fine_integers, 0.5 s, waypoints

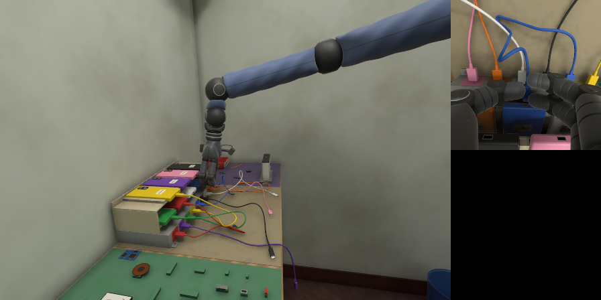R 970 -179 871, 13 7 -99, -30 95 3, 2, tips 0 -12 159, 15 10 162, -15 14 162. Base. Camera 495 499 1200, 49 -84 -23, -87 -49 -5
96962,-17946,87107,-4470,29700,833,205,0,-1240,15874,1517,1012,16160,-1517,1418,16160,0,0,0

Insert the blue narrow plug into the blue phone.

98104,-17578,87143,-4461,29736,898,0,0,635,14576,1517,-701,15041,-1517,-392,15120,-3,-4,1
